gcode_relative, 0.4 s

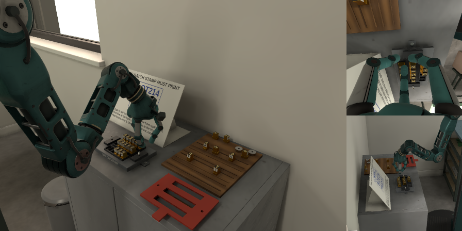R 415 161 974, 2 -1 -100, -94 33 -2, 23, tips 0 -20 152, 17 10 152, -17 10 152. Base. Camera 89 -520 1426, 49 76 -43, 84 -54 0

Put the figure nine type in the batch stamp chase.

G91 G1 X92.9 Y-63.2 Z1.7 A-0.8 B-1.3 C-5.7 S23.4
